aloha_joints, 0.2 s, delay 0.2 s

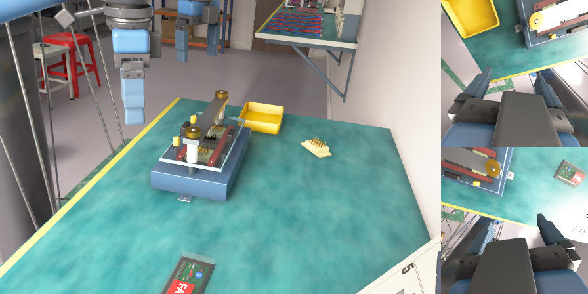R joints -16 -21 132 0 -110 -14, 286 -156 191, 0 0 -100, 51 -86 0, 94. L joints -1 -25 134 0 -109 -26, 274 215 191, 0 0 -100, -45 -90 0, 94. Torso joints 845. Base. Camera 565 -693 425, -21 87 -45, 96 26 6
[-0.010, -0.433, 2.343, -0.004, -1.908, -0.453, 1.00, -0.285, -0.371, 2.302, -0.004, -1.928, -0.247, 1.00, 0.845, 0.000, 0.000, 0.000]

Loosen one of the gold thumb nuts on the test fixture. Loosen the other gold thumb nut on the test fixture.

[-0.009, -0.428, 2.352, -0.003, -1.922, -0.454, 1.00, -0.285, -0.366, 2.311, -0.004, -1.942, -0.247, 1.00, 0.825, 0.000, 0.000, 0.000]
